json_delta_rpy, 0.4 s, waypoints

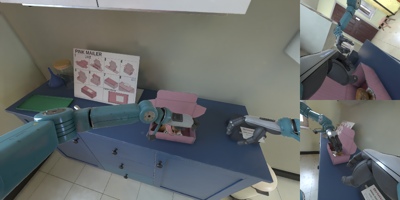R 464 -275 911, -22 44 -87, 75 65 14, 34, tips 15 23 124, 21 71 126, 4 72 125. L 490 -97 885, 31 -40 -86, 2 91 -42, 26, tips 15 -26 125, 21 -66 125, 4 -67 125. Base. Head 10 44. Camera 151 15 1362, 71 13 -69, 18 -98 0

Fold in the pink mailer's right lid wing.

{"right": {"position": {"x": 70.2, "y": 65.7, "z": -0.9}, "rotation": {"roll": 6.4, "pitch": 8.8, "yaw": -9.5}, "thumb": {"thumb_x": 0.2, "thumb_y": -0.2, "thumb_z": 0.3}, "index": {"index_x": 0.0, "index_y": 0.0, "index_z": 0.2}, "middle": {"middle_x": 0.0, "middle_y": 0.2, "middle_z": 0.1}}, "left": {"position": {"x": -0.1, "y": -14.5, "z": -11.7}, "grip": 0.07, "thumb": {"thumb_x": 1.1, "thumb_y": -10.1, "thumb_z": -3.1}, "index": {"index_x": 0.0, "index_y": 6.3, "index_z": -1.5}, "middle": {"middle_x": 0.0, "middle_y": 2.9, "middle_z": -1.0}}}
